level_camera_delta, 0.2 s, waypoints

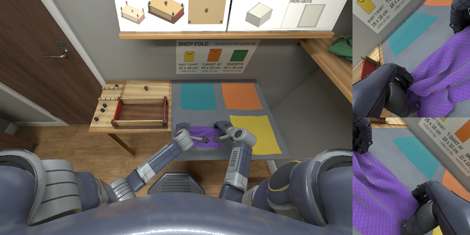R 249 710 300, 0 100 0, -19 0 98, 43, tips 15 16 124, 21 76 125, 4 74 125, -12 74 122, -28 76 109. L 53 710 289, 0 100 0, -9 0 -100, 37, tips 15 -21 124, 21 -75 125, 4 -71 125, -13 -71 122, -28 -73 109. Base. Head 0 60. Camera 725, 0 87 50, 100 0 0

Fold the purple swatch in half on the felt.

R500501500500500500486t500513498i500493499m500497499r500494500l500494500 L500501501500500500463t503469490i499517497m500510498r500502500l500503500
